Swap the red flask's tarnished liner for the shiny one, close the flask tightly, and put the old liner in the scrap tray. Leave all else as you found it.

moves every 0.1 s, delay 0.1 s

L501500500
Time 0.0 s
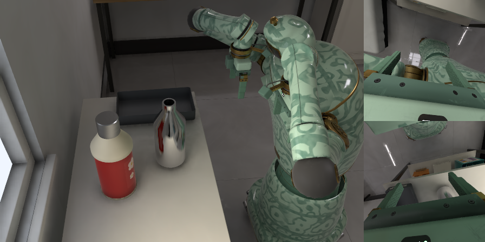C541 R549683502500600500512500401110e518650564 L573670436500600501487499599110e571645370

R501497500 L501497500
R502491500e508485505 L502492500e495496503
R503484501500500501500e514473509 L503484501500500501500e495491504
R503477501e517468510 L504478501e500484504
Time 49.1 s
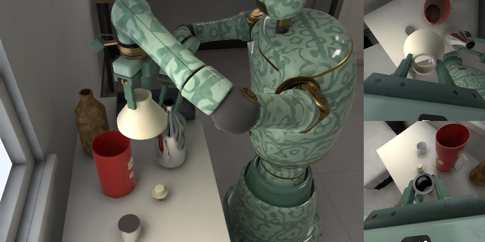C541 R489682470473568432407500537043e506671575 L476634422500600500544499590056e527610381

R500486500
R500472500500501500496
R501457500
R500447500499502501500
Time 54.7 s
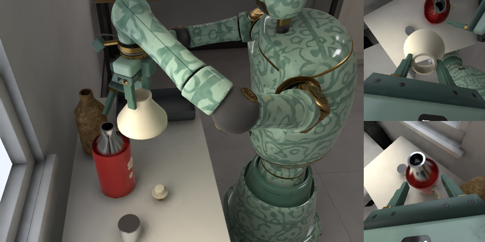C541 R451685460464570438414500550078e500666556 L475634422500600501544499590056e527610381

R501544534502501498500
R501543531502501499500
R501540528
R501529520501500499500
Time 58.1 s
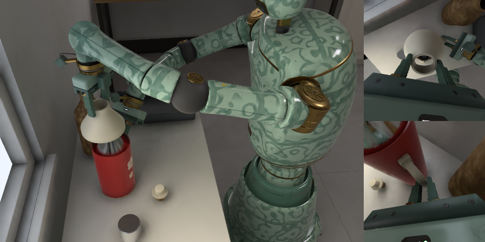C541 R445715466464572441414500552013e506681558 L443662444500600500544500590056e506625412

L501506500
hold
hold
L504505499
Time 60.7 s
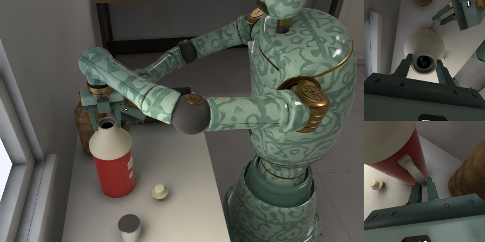C541 R445715466464572441415500552013e506681558 L447676444499600500600501505056e507630403

L500504497500560499500
L500504497499560498500
L500504497499559498500
L500504497499559499500
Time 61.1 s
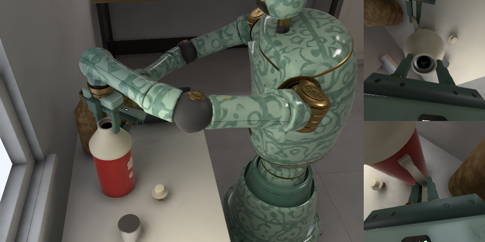C541 R445715466464572441415500552013e506681558 L447676443499600501561501421056e507628402

L500504497499560499500e500500500
R500500500 L499504497499560499500
L499504497499559499500
L499504498499559499500
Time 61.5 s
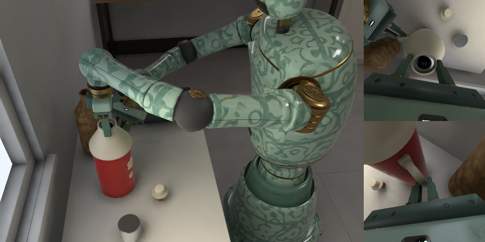C541 R445715466464572441415500552013e506681558 L447676443500600502481502402056e508627402

L500504498499560499500
L500504498499560499500
L500504498499559499500
L500504498499559499500
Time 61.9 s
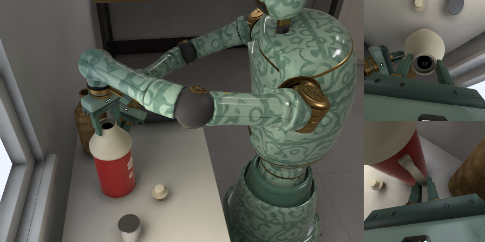C541 R445715466464572441415500552013e506681558 L447677443500600501419501441056e508625402

L501504499499556499500
L501504499499536499500
L502504499499514499500
hold
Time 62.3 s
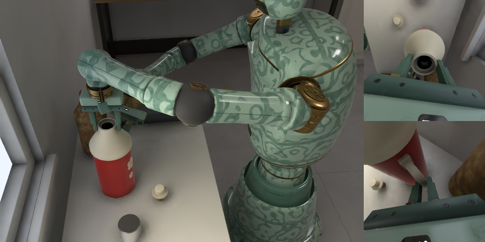C541 R445715465464572440414500552013e506681558 L447677443500600501400500500056e508624403

hold
L501504499499501499516
hold
L501502499499500500500
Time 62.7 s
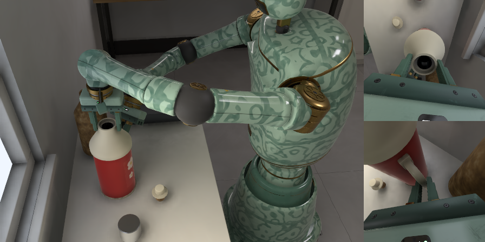C541 R445715465464572441414500552013e506681558 L447678442500600501400500501072e508625403

hold
L501499500499496500500
L500499501499477500500
L500499501500455501500
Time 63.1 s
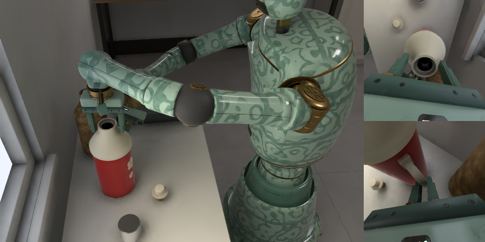C541 R445715465464572441414500552013e506681558 L447678442500600500400500496072e508624403

L500499501500443501500
L500499500500441501500
L500499501500441501500
L501499501500441501500
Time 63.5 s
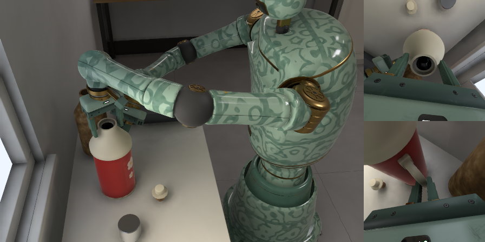C541 R445715465464572441415500552013e506681558 L447678442500600500434500425072e508626403

L501499501500441500500
L500499501499441500500
L500499501499441501500
L500499501499441501500e498507500
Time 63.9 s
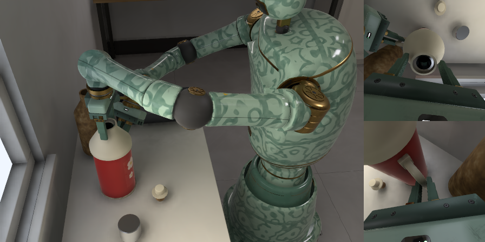C541 R445715465464572441415500552013e506681558 L447677443500600500512500401072e507627403

L500499500500441501500
L500500500500441501500
L500499501500441501500
L501499501500441501500
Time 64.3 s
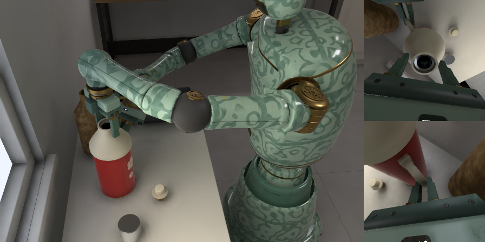C541 R445715465464572441415500552013e506681558 L447677443500600500583500444072e507630402

L500499501500441501500
L500499501500441500500
L500499501500441500500
L500499501500441501500
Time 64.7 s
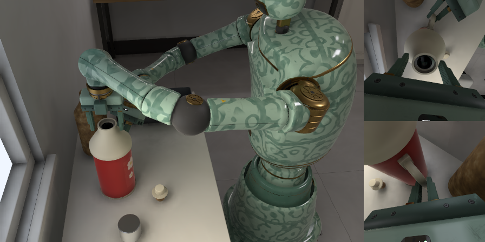C541 R445715466464572441415500552013e506681558 L446677443500600500593500536072e506632403

L501499500499441501500
L501499500500445501500
L500499501500465500500
L500500500500486500500
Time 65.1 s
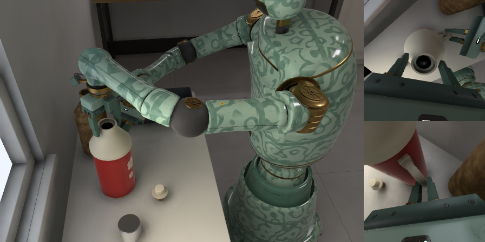C541 R445715466464572441415500552013e506681558 L446677443500600500546500589072e506634403

hold
L501499500
L501499500500501500460
L501499501500500500460
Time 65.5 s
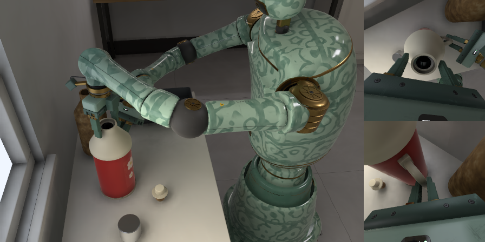C541 R445715466464572441415500552013e506681558 L446677443500600500544500590071e506634403

L501500500500500500460
L501500501500500500490
L501500501500504500490
L501500500500524499490
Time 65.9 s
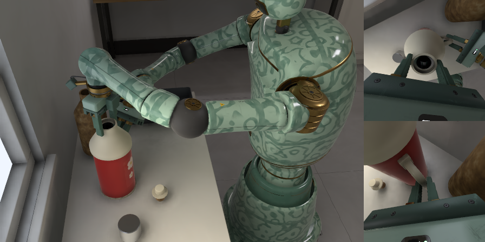C541 R445715466464572441415500552013e506681559 L446677443500600500545501590056e506634403

L501500500500546499500
L501500499500556499500
L501500499500558499500
L501500499500559498500
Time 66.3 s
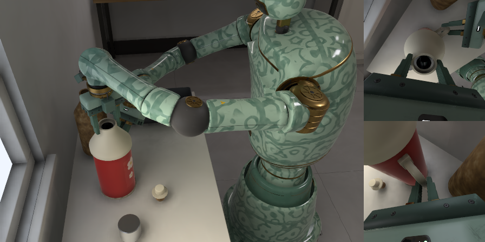C541 R445715466464572441415500552013e506681558 L446677443499600500589501545056e506632402

L501500499500559498500
L501500498500559498500
L501500498500559498500
L501500498499558498500
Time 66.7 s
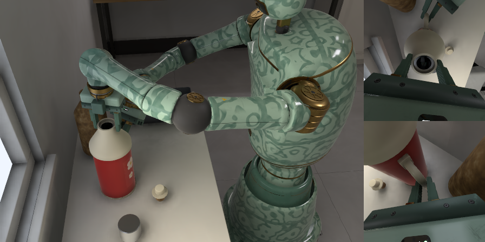C541 R445715465464572441415501552013e506681558 L447677443499600501588502452056e507629402

L501500498499558498500e500497503
L501500498499559498500
L501500498499559499500
L500500498498559499500
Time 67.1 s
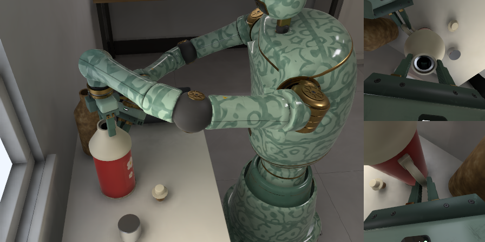C541 R445715465464572441415501552013e506681558 L447677443500600502522502402056e507628402

L500500498498559499500
L500500498498558499500
L500500498498558500500
L500500498499559500500
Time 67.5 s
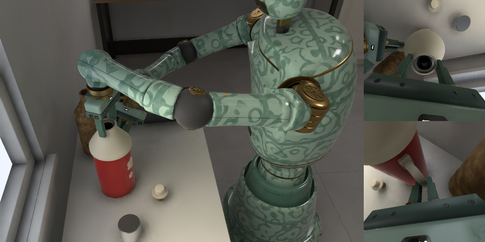C541 R445715465464572440415500552013e506681558 L447677443501600502441502419056e508626403

L500500498499559500500
L500500499499559500500
L501500499499555500500
L501500499499535500500
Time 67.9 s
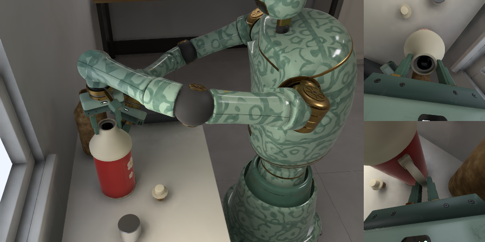C541 R445715465464572440414500552013e506681558 L447677442500600501402501480056e508624403

L501500499499513500500
hold
L501499499499500500500
hold
hold
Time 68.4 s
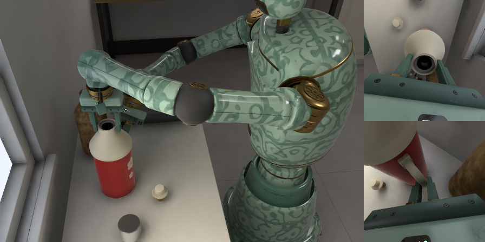C541 R445715465464572440414500552013e506681558 L447677442500600501400500502056e508624403

L502499499499499500516
hold
hold
hold
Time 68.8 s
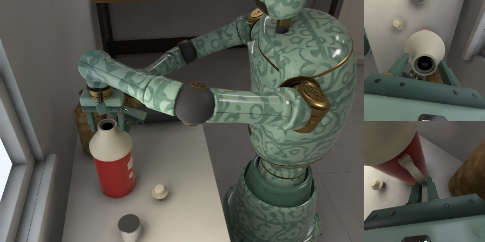C541 R445715465464572440414500552013e506681558 L447677442500600500400500501072e508624403

L500500501500496500500
L500500501500477500500
L500500501500455500500
L500499501499443501500
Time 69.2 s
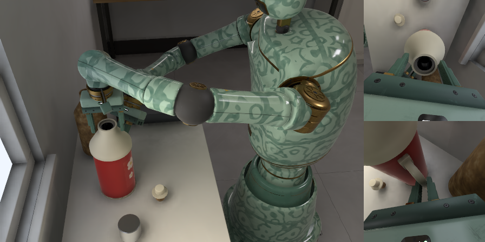C541 R445715465464572441414500552013e506681558 L447677442501600500405501469072e508624403

L500499501499441501500
L501500501500441501500
L500500501500441501500
L500499501500441501500e497508499
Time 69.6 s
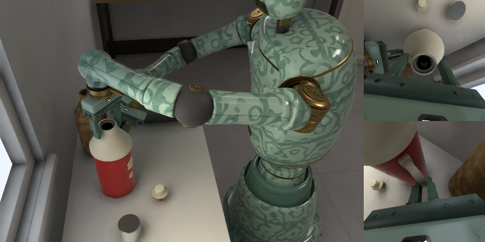C541 R445715465464572441415500552013e506681558 L447677442500600500460501408072e508626403

L500499501499441501500
L500500500499441501500
L500500501500441501500
L501500501500441501500
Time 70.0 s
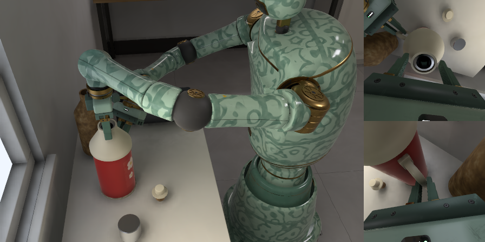C541 R445715465464572441415500552013e506681558 L447677443500600500543500410072e507629402

L500500501500441500500
L500499501500441501500
L500499501500441501500
L500499501500441501500
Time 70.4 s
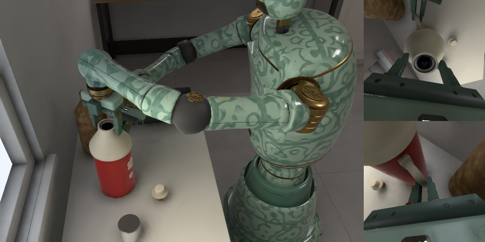C541 R445715465464572441415500552013e506681558 L446677443499600501599501484072e507631402

L500500501500441500500
L501500501499441500500
L500500501499441501500
L500499501500441501500
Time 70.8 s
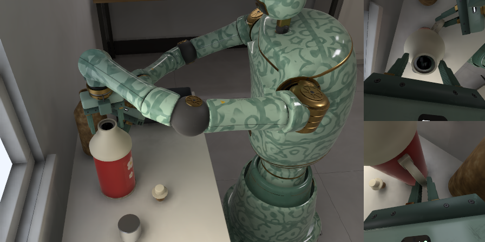C541 R445715465464572441415500552013e506681558 L446678443499600500577501564072e506633403

L500499501500445501500
L501500500500465500500
L501500500500486500500
hold
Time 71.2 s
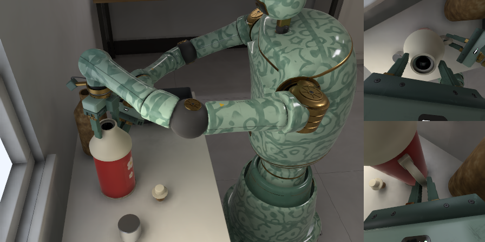C541 R445715465464572441415500552013e506681558 L446678443500600500544500590072e506635403

hold
L500499501500501500460
L500499500500501500460
L501499501500500500460
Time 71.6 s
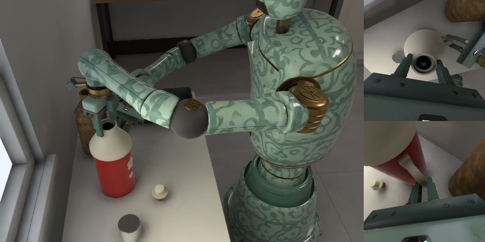C541 R445715466464572441415500552013e506681558 L446678443500600500544500590056e506635403

L501499501500500500490
L501499501500504500490
L501500500500524500490
L501500500500545499500
L501500499500556499500
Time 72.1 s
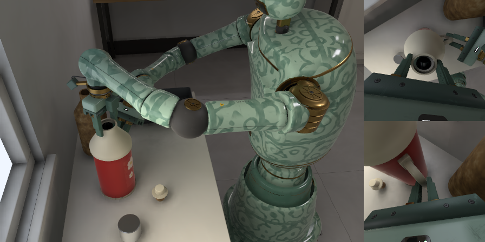C541 R445715465464572441415500552013e506681558 L446678443499600500571501571056e506634403

L501500499500558499500
L501500499500559499500
L501500498500559498500
L501500498500559498500
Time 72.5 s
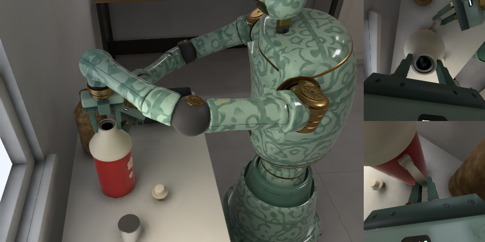C541 R445715465464572441415500552013e506681558 L447678444499600500600501504056e507631402

L501500498499558498500
L501500498499558498500
L501500498499559498500
L501500498499559499500
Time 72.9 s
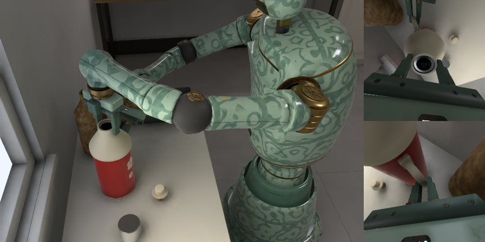C541 R445715465464572441415501552013e506681558 L447678443499600501569502427056e507629402

L500500498499558499500
L500500498498558499500
L500500498498558499500
L500500498498559499500
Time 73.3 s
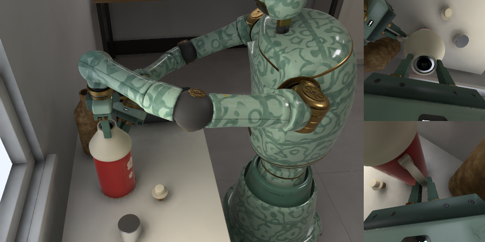C541 R445715465464572440415501552013e506681558 L447678443500600502480502402056e508627402

L500500498499559499500
L500500498499559500500
L501500498499557500500
L500500499499547500500
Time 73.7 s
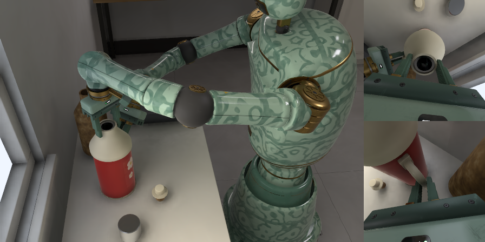C541 R445715465464572441415500552013e506681558 L447678443501600501419501441056e508625403

L501499499499536500500
L501499500499531500500
L501499500499529500500
L501499500499519500500
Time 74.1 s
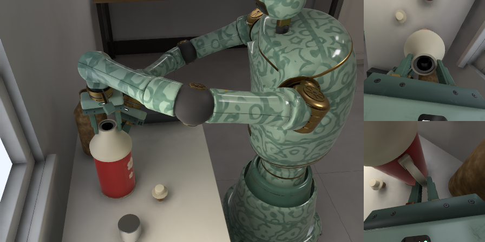C541 R446715465464572441415500552013e506681559 L447678442500600500401500489056e508624403

L502499501
hold
L503499501501504499500
hold
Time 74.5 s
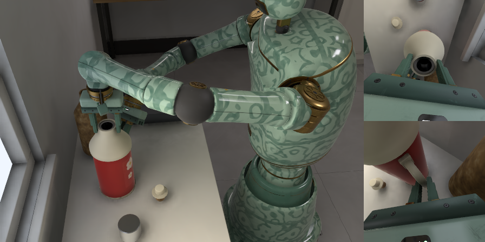C541 R446715466464572441415500552013e506681559 L446678442499600500400499498055e508624403

L503499502500504499525
hold
hold
hold
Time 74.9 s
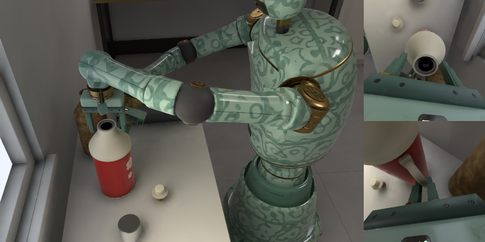C541 R446715466464572440414500552013e506681559 L447678442500600499400500501080e508624403

L500497499
L501483499
L503471496500502500500
L510479482500504500500e510492483
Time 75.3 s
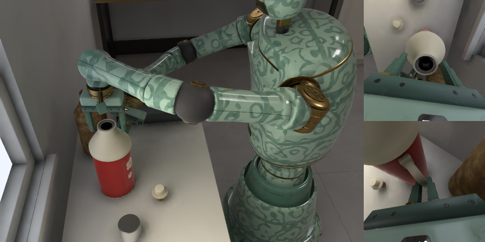C541 R445715466464572440414500552013e506681559 L447674442500600500400500502080e509620404

L517498466501505500500
L523516459501506499500
L526525464500506499500
L531530475500505499500
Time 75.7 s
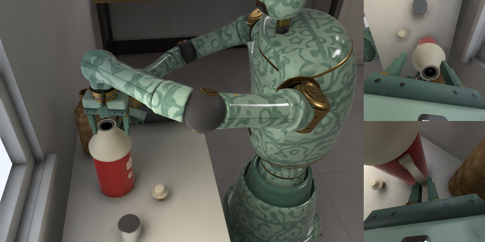C541 R445715466464572441414500552013e506681559 L454674429500600500400500510080e516623387

L536532485500505499500
L540532497500505500500
L541532507500505500500
L537535512500505499500
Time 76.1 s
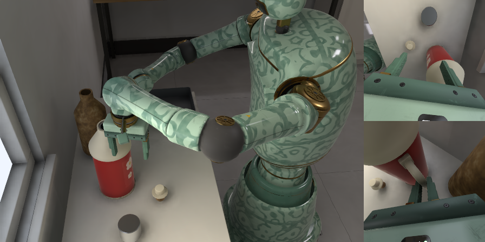C541 R445715466464572441414500552013e506681559 L469688424500600500401500517080e524629374

L530540512500506499500
L522545509500506499500
L516549507501505499500
L510549504501505500500
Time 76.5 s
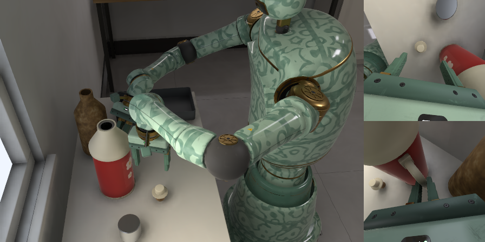C541 R445715466464572441415500552013e506681558 L480706428501600499403501525080e524638372

L506545502500504500500
L503528501500503500500
hold
L500500500
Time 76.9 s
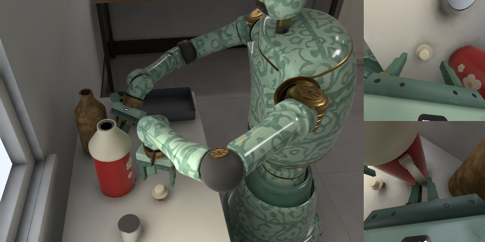C541 R445715466464572441415500552013e506681558 L482721429501600499404501530080e523645373

hold
L501502500
L501511500
L501522500500499501500
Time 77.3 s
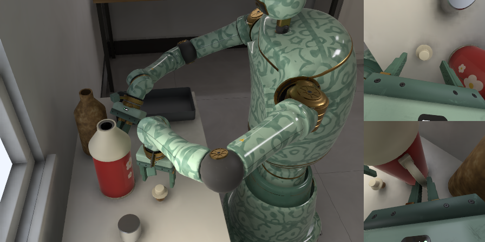C541 R445715466464572441415500552013e506681558 L482722429501600500404501530080e522646373

L501527501
L501525501
L500515500
L500505500
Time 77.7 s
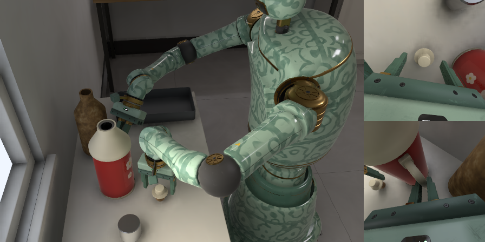C541 R445715466464572441415500552013e506681558 L482732429500600499404500529080e521651374

hold
hold
L501499500501500500460
L501499500501500500460
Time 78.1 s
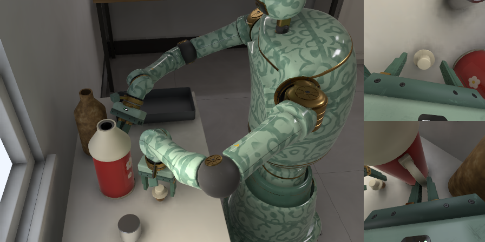C541 R445715466464572441415500552013e506681558 L482733429500600500404500529060e522651374

L501500500500500500460
L500500500500500500460
hold
hold
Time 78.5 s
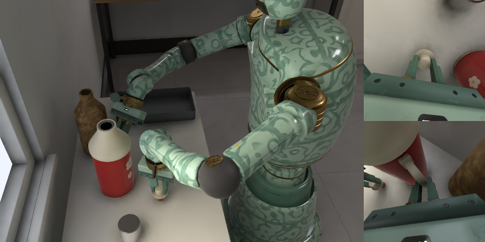C541 R445715466464572441415500552013e506681558 L482733429500600500404500529028e522651374

L500492500
L500479500500501500500
L500463500500503500500
L500451500500504500500
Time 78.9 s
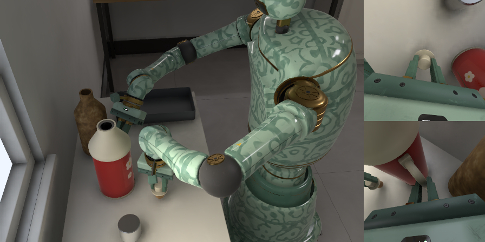C541 R445715466464572441415500552013e506681558 L482725429500600501405500531028e523647373

L500444500500505500500
L500442500499505500500
L499441501499506500500
L497441501500506499500
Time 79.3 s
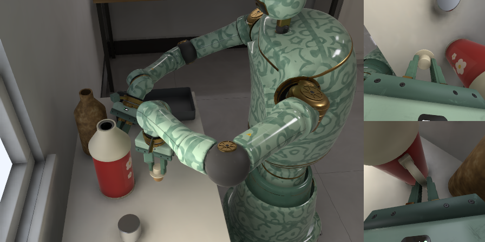C541 R445715466464572441415500552013e506681558 L482698429499600500408499539028e525635371

L493443502500506499500
L487444504500506500500
L481446507500506500500
L475449510500506500500
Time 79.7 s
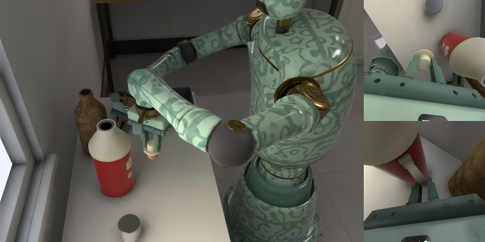C541 R445715466464572441415500552013e506681558 L477677431500600501411500546028e525623375

L469453512499506500500
L463458513499505500500
L459464515500506501500
L455469516500507501500
